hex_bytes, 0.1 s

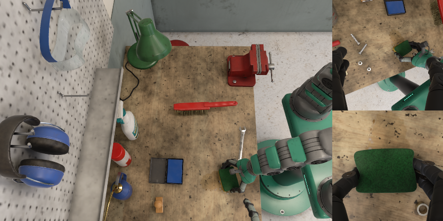R 163 1157 167, -47 88 -10, -21 0 98, 78, tips 0 -51 146, 12 44 147, -12 44 147. L 147 916 -13, -31 85 42, 36 -30 88, 126, tips 0 75 145, 12 -74 147, -12 -74 147. Camera 2079, -8 92 38, 100 8 0

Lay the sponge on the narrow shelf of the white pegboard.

87A7F884580080080080D80080080080080E8008008008007FF7FF7FF800800800000800800800800800800800800800
